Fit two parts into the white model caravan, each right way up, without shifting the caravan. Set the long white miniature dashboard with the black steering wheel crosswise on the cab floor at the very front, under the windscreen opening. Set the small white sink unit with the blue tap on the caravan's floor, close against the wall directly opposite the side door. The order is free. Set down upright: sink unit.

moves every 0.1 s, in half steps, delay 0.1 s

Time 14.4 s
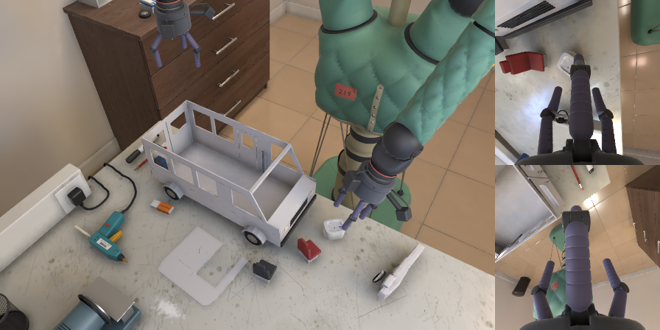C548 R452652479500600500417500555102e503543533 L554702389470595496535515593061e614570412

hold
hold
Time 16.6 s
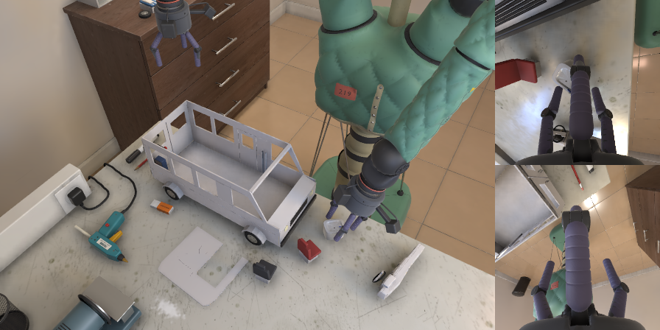C548 R452651479500600500417500555102e504543533 L550713388470595495533515593061e609580410

L501498502500500500481
hold
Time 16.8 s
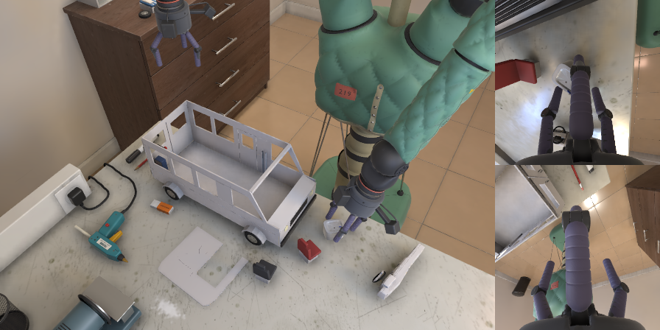C548 R452651479500600500417500555102e504543533 L550714388470595495533515593061e609580409

hold
hold
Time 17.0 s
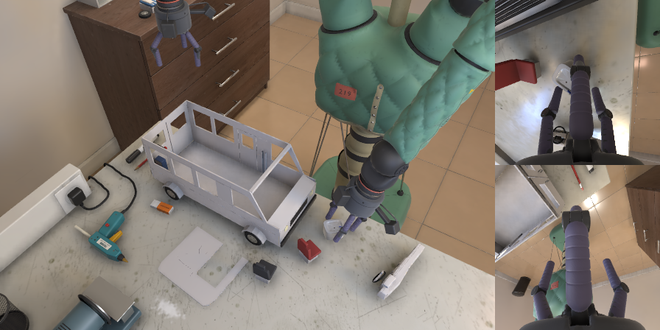C548 R452651479500600500417500555102e504543533 L550714388470595495533515593061e609580409

hold
hold
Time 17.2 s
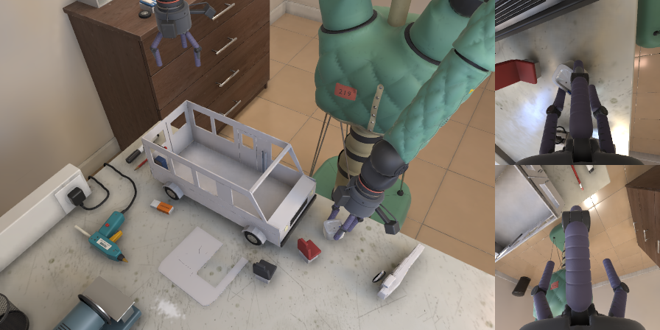C548 R452651479500600500417500555102e504543533 L550714388470595495533515593044e609580409

L503498501500500500490
L503498501500500500490
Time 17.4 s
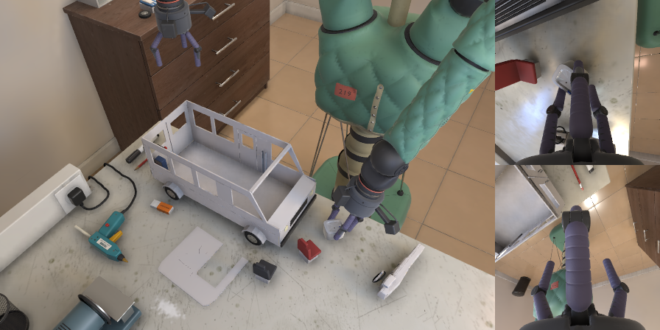C548 R452651479500600500417500555102e504543533 L550714388470595495533515593044e609580409

L503498501500500500490
hold
